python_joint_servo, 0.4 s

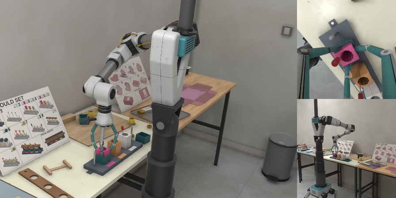R joints 72 33 -113 113 -119 67 -23, 306 -65 868, 0 0 -100, 38 -93 0, 46, tips 0 -28 197, 25 16 198, -25 17 196. Torso joints 540. Base. Camera -386 1265 1705, 32 -88 -35, -92 -38 9
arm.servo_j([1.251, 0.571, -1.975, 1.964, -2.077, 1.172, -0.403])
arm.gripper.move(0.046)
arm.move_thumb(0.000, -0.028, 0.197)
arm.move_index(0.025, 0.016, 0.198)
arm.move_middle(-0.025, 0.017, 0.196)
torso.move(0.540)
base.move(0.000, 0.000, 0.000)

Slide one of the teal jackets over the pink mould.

arm.servo_j([1.286, 0.587, -1.958, 2.020, -2.052, 1.213, -0.385])
arm.gripper.move(0.052)
arm.move_thumb(0.000, -0.032, 0.197)
arm.move_index(0.028, 0.018, 0.198)
arm.move_middle(-0.028, 0.018, 0.197)
